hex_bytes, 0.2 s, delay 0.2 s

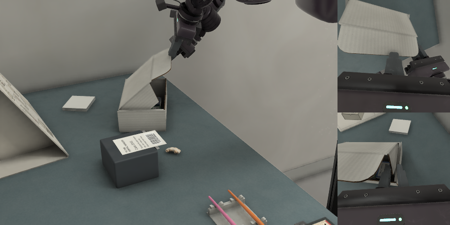R -42 485 1308, -73 66 -15, -17 4 98, 14. L -1 410 1214, -36 88 30, 0 -33 94, 0. Base. Camera 614, -1 45 89, 100 3 0

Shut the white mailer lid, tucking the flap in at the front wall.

9787BE8069425CA798E158067FB804800800800FFC800800800
